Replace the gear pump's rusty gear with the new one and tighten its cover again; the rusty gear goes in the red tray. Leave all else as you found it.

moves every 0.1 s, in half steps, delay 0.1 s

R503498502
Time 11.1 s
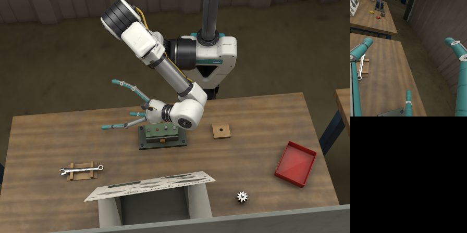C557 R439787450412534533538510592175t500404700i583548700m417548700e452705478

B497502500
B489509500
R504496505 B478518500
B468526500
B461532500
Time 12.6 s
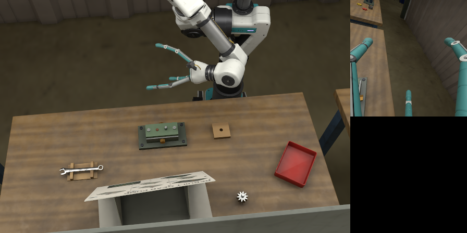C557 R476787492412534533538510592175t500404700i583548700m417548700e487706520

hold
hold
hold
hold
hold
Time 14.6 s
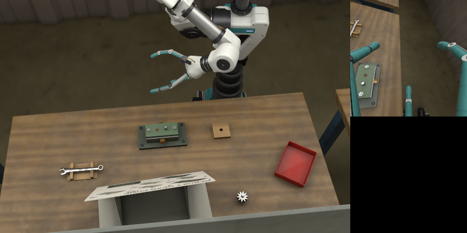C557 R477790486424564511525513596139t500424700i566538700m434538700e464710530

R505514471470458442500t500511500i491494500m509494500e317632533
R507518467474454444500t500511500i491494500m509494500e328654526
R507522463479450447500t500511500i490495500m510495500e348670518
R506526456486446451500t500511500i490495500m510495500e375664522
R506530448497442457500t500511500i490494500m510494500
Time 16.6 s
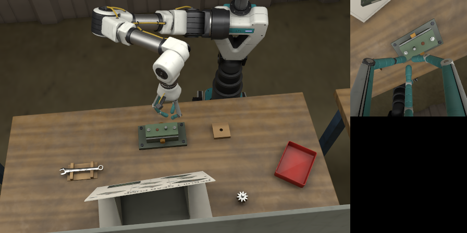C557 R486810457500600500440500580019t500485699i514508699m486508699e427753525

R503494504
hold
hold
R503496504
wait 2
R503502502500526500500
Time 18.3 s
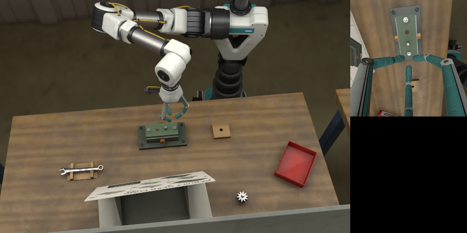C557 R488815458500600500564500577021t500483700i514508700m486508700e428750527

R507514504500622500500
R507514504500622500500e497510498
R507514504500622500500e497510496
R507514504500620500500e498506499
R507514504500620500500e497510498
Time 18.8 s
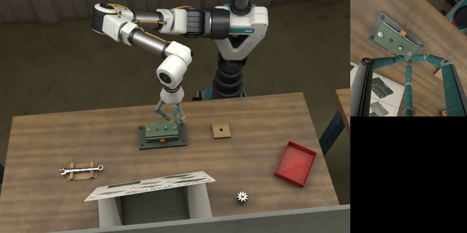C557 R489818458500600500600500501021t500483700i514508700m486508700e428751526

R509514505500620500500e496514495
R509514505500620500500
R507514504500620500500
R507514504500620500500
R507514504500622500500e494514499
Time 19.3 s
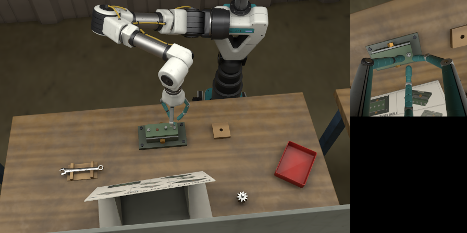C557 R490822459500600500566500425021t500483700i514508700m486508700e428751526

R507514504500622500500e497510498
R505516503500622500500e497506501
R505514503500620500500e496510500
R505512503500620500500e493514501
R505512503500620500500
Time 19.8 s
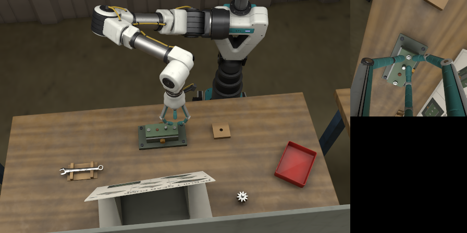C557 R490825459500600500485500401021t500483700i514508700m486508700e427753525

R503512502500620500500
R503514502500620500500
R502514501499620502500e493514501
R502512501499618502500
R503510504500604500500
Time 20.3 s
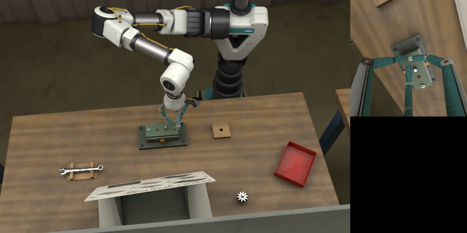C557 R491828459500600500416500446021t500483700i514508700m486508700e427754524

R503506504500584500500
R503504504500554500500
hold
hold
hold
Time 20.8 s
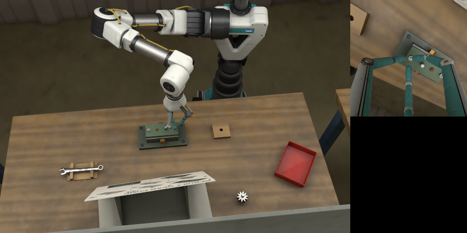C557 R491830459500600501400500490021t500483700i514508700m486508700e427754524

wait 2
R500498500
R499502497499502502500
R497506496
R497508498
R498510499500502500500
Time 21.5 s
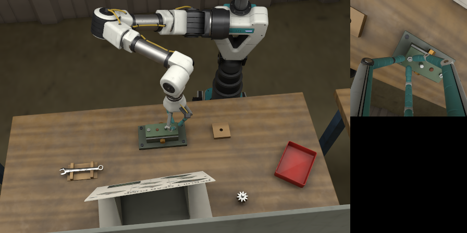C557 R490831458499600500400500491021t500483700i514508700m486508700e427754524

R499510502
R502510501
R502510501
R502510501
R502508501
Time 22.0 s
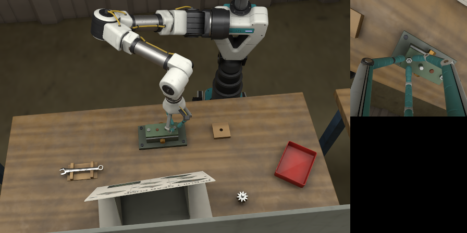C557 R490834458500600500400500492021t500483700i514508700m486508700e427755524

R503506502
R503506502
R503506504
R503506504
R501498503
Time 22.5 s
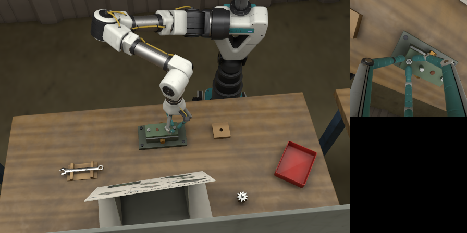C557 R490835458500600500400500492020t500483700i514508699m486508699e426756524

Rm499500500
hold
Ri501501500
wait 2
R503496502t500505500i496498500m504498500
hold
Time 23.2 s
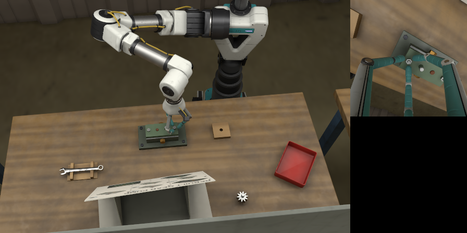C557 R489835458500600500400500492020t500484700i514508699m486508699e426756524

Rt500505500m504498500
Rt500505500i496498500m504498500
Rt500505500i496498500m504498500
Rt500501500i499500500m501500500
Rt500505497i494496497m507496497
Rt500510495i487492494m513492494
Rt500514494i483490492m517490492
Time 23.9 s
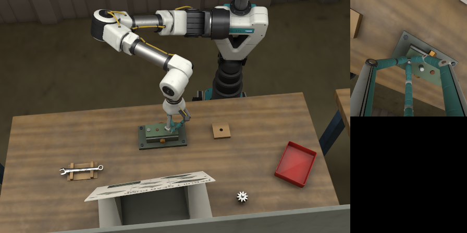C557 R490835458500600500400500492008t500491699i510506699m491506699e426756524

Rt500511496i486492494m514491494
R503502502500474500500t500504499i493496497m508495497
R503502502500426500500t500505499i491495497m509495497
R503502502500382500500t500506498i490494496m511494496e491522500
R503502502500356500500
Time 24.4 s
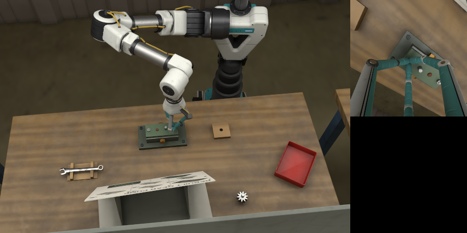C557 R490834458500600500408500461001t500495697i506504698m493504698e426757523

R502502501500346500500e492518502
R502502501500344500500
R502502501500342500500
R503502502500342500500e493520501
R502502501500342500500
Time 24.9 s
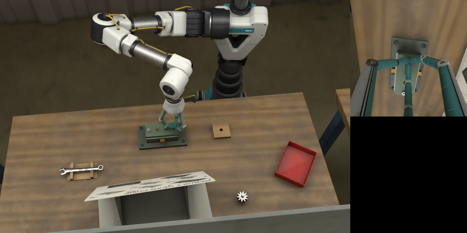C557 R490834458500600499493499400001t500495697i506504698m493503698e425761523

R503502502500342500500
R504502500502342501500e494518499
R504502500502342501500
R504502500502342501500e495512502
R503502502500342500500
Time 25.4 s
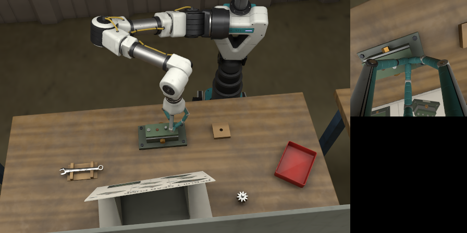C557 R490834458499600500586500450001t500494697i506503698m493503698e424763522

R503502502500342500500
R504504500500342500500e495516502
R504504500502342501500
R504504500502342501500
R504504500500342500500e496518500
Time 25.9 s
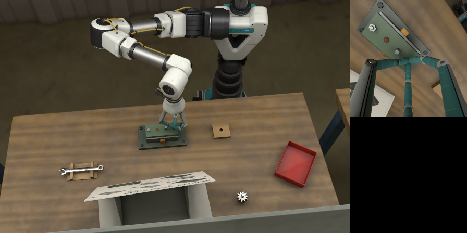C557 R489834458499600500583501556001t500494697i506503698m493502698e424766521

R504504500500342500500
R503504502500342500500
R504504500500342500500e494518503
R503504502500342500500
R503504502500342500500e495512504
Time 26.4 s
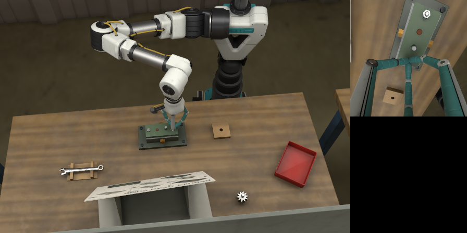C557 R489834458500600499487501599001t500495697i507504698m494503698e424768521

R503504502502362501500t500505499i492495497m508495497
R503504502502398501500t500498500i498499499m502499498
R503504502500440500500t500491502i505503501m494503501
R503504502500470500500t500488502i508505501m492505501
Rt500487503i509505502m491505502
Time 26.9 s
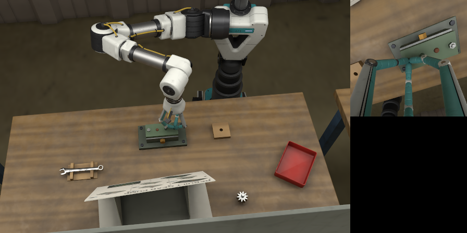C557 R490834458500600500428500569011t500487699i508505697m489506698e424769520

Rt500495501i509505503
Rt500499500i502501501m499501500
Rt500501500
R503498504500508500500i498499500m501500500
R501498503500548500500i499499500
R502498501500594500500e499494506
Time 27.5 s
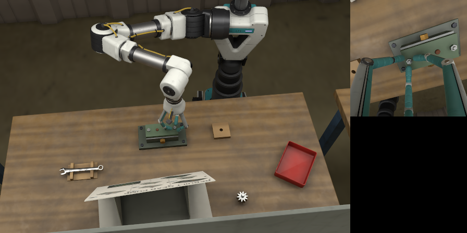C557 R490835458500600500428500570022t500483700i515509700m485509699e423770520

R502496501500628500500
R503498502500644500500
R503496502500648500500e499492506
R503498504500650500500
R501498503500650500500
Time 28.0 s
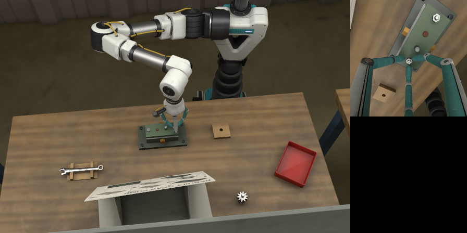C557 R490835458500600500501500600021t500483700i515508700m486509699e424768521

R502498501499650502500e499492506
R502498501499652502500
R503496502500652500500e501488507
R503498502500652500500
R502498501500650500500
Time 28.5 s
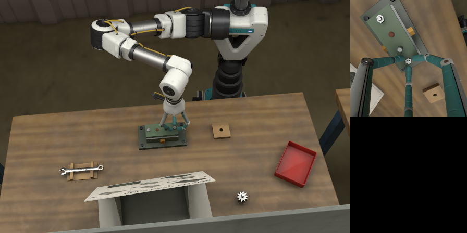C557 R490835458500600500593500537021t500483700i515508700m486509699e424765522

R502498501500650500500e500494504
R502496501500650500500
R503496504500650500500e500488509
R503498504500652500500
R502498501500652500500
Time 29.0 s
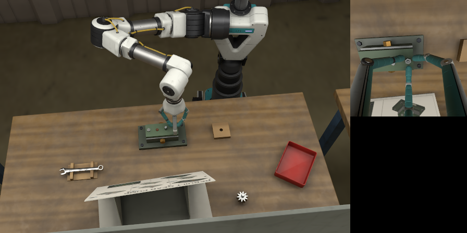C557 R490835458500600500577500436021t500483700i515508700m486509699e425763522

R502498501500652500500e501488507
R502498501500650500500
R503496502499650502500
R503498504499650502500e501488507
R503498504500650500500
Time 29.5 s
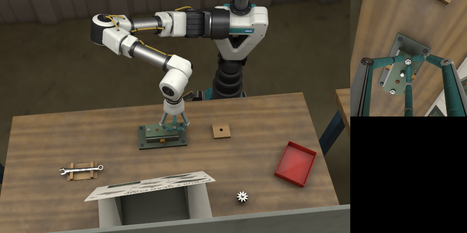C557 R490835458500600500480500402021t500483700i515508700m486509699e425760523

R503498504498650499500
R502498501498646499500t500503500i497499500m502498500e501492507
R502498501500614500500t500505500i495498500m504497500
R502496501500578500500t500505500
R503496502500542500500t500505500i496497500m504498500
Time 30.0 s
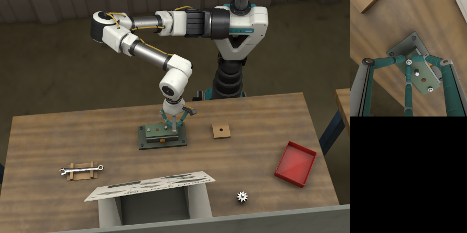C557 R490835458500600500408500461014t500487700i511507700m488507699e426757524

Rt500505500i495497500m500501500
Rt500505500i499499500m499500500
Rt500503499i496498498m504497498
R501498503t500506497i491494495m511493496
Ri489493496m510494497
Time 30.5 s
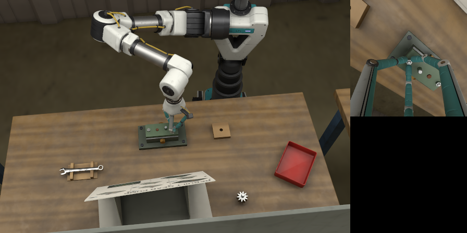C557 R490835458500600500404500474011t500491700i510506700m488507700e426757524

R501498503499474502500t500507497i489493496m510495497
R503498502499428502500e496510500
R503498502500386500500i489493495
R502498501500362500500m511496496e493518501
R502498501500354500500t500508498i488492495m512495496
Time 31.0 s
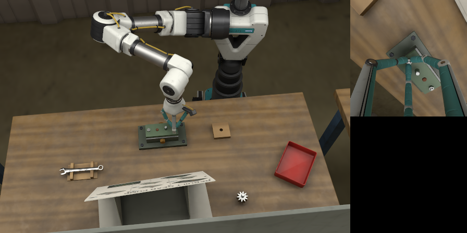C557 R490834458500600500423500437008t500491699i509506699m489506699e425759523

R502498501500350500500t500509497i488491495m514494495e496514500
R502500501500348500500t500510496i487491494m515494494
R502500501500348500500t500507497i492494496m511497496
R503504502502350501500t500503499i494498498m506496498e494518499
R503504502500350500500t500504499i492497497m507495497
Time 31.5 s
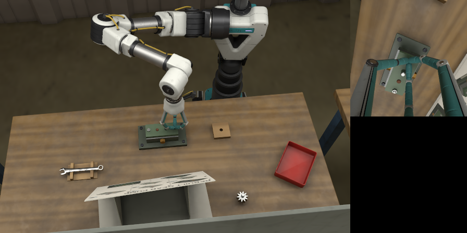C557 R490834458500600500518500402001t500494698i506502698m493505698e425762523

R503504502500350500500t500506499i491496497m509494497
R502504501500348500500t500507498i490496496m510494496e497516498
R502504501500348500500
R502504501500348500500
R503504499500350500500e496516500
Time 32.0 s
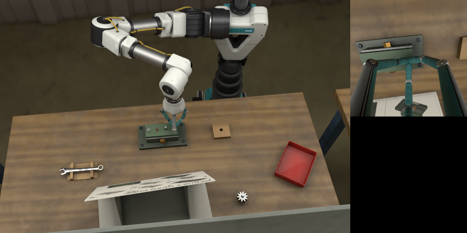C557 R490834458500600500595500470001t500494698i506502698m493504698e424764522

R504504500499350502500
R504504500499350502500
R504504500500348500500e496516500
R504504500500348500500
R504504500500348500500e496510503
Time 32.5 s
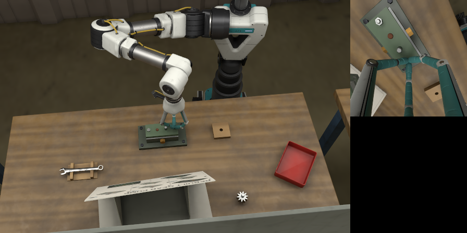C557 R489834458500600500572500569001t500494698i506502698m494504698e424767521

R504504500500350500500
R504504500500350500500
R506506501500348500500e495518502
R506506501500348500500
R505506503500368500500t500505498i490496496m508494496
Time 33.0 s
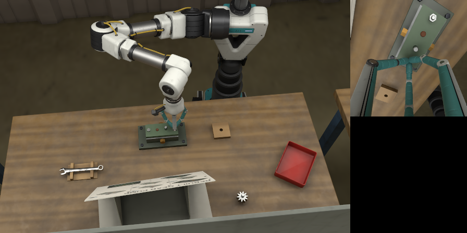C557 R489834458500600499473501596001t500494698i507502698m494505698e423769521

R505506503500404500500t500498500i497500499m502497499e498506503
R505506503500442500500t500491501i505504501m494502501
Rt500489502i508506502m491503502
Rt500488503i509506502m490504502
Ri510506503
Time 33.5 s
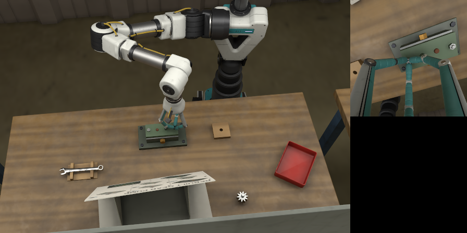C557 R490834458500600499427500568013t500485699i508505697m488507699e424769521

Rt500499500i507504502m499501500
R501496503500500500500i500500501
Ri498499500
hold
R503498502500508500500
R503498502500548500500
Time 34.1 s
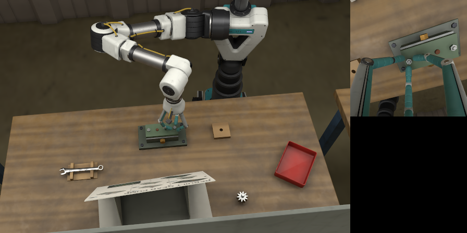C557 R490835458500600500426500568022t500483699i515509700m485509700e423769521

R503498502500594500500
R502498501500628500500
R502498501500644500500e500492504
R502498501500648500500
R503496502500650500500
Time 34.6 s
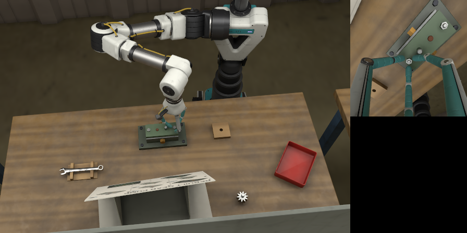C557 R490835458500600500490500600022t500483699i515508700m485509700e424768521

R503498502500650500500e499492506
R502498501500652500500
R503498502500652500500
R503498502500650500500e500494504
R503498502500650500500
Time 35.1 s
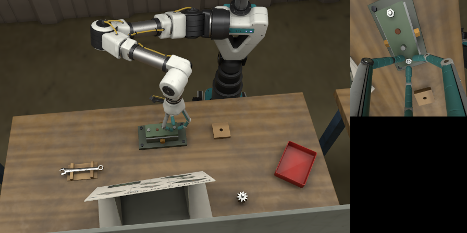C557 R490835458500600500583500556022t500483699i515508700m485509700e424766522

R501496503500650500500e501488507
R501496503500652500500
R501498503500652500500
R503498502500650500500e502488505
R503498502500650500500
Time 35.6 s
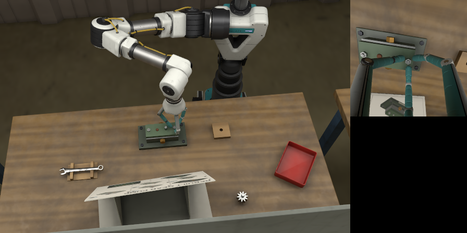C557 R490835458500600500589500453022t500483699i515508700m485509700e424764522

R503498502500650500500
R502498501500652500500e499494506
R502498501500652500500
R502496501500652500500e501488507
R503496504500650500500
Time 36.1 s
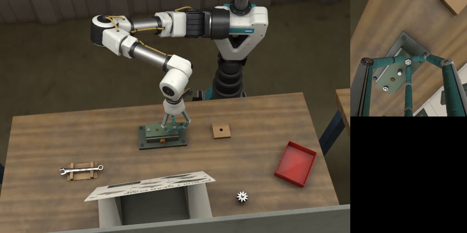C557 R490835458500600500501500400022t500483699i515508700m485509700e425761523

R503496502500650500500e503484506
R502498501499650502500
R502498501499644502500t500502500i497499500m502498500
R502498501497614501500t500505500i496498500m504497500
R503498504498578499500i496497500m504498500
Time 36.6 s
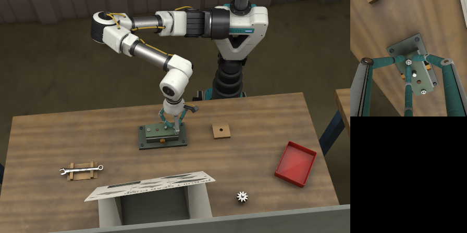C557 R490835458500600500419500442021t500483699i514508700m485508699e426758523

R503498504500542500500t500505500i496497500m505498500
R501498503500518500500t500505500i496497500m505498500e499496506
Rt500505500i499500500m500499500
Rt500501500i496499499m503498499
R503498502t500505497i491496496m509495496
